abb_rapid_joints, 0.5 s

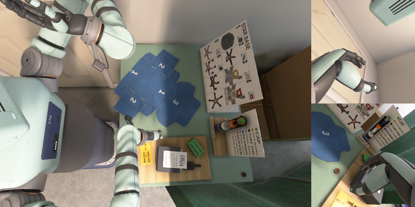R joints 116 39 -104 117 -143 81 -90, 467 -14 152, 0 0 -100, 100 0 0, 42, tips 13 11 104, 18 66 105, 3 66 105. L joints 121 78 -78 119 15 142 -106, 217 185 679, -38 -15 91, 88 -35 31, 52, tips 13 -8 105, 18 -72 105, 3 -73 106. Torso joints 224. Base. Camera 430 -78 930, 7 27 -96, 100 -4 7
T_ROB_R: MoveAbsJ [116.1,38.8,-104.3,116.6,-142.6,80.9,-90.3], vmax, fine, tool0;
T_ROB_R: g_MoveTo 42.5;
T_ROB_R: Set_thumb [12.8,10.7,104.5];
T_ROB_R: Set_index [17.7,65.9,105.5];
T_ROB_R: Set_middle [3.5,65.7,105.4];
T_ROB_L: MoveAbsJ [120.5,77.8,-78.0,118.8,15.0,142.2,-106.4], vmax, fine, tool0;
T_ROB_L: g_MoveTo 51.5;
T_ROB_L: Set_thumb [12.9,-8.0,104.7];
T_ROB_L: Set_index [17.9,-71.6,105.4];
T_ROB_L: Set_middle [3.4,-72.8,105.6];
Set_torso [224.0];
Set_base [0.0,0.0,0.0];

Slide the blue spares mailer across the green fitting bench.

T_ROB_R: MoveAbsJ [116.0,38.8,-104.3,116.5,-142.7,80.8,-90.3], vmax, fine, tool0;
T_ROB_R: g_MoveTo 26.5;
T_ROB_R: Set_thumb [12.8,17.2,104.5];
T_ROB_R: Set_index [17.7,61.2,105.5];
T_ROB_R: Set_middle [3.5,62.2,105.3];
T_ROB_L: MoveAbsJ [122.5,77.5,-93.3,117.2,28.1,139.9,-101.9], vmax, fine, tool0;
T_ROB_L: g_MoveTo 49.6;
T_ROB_L: Set_thumb [13.0,-8.4,104.6];
T_ROB_L: Set_index [17.9,-70.6,105.3];
T_ROB_L: Set_middle [3.4,-70.8,105.6];
Set_base [-0.1,-0.1,0.0];
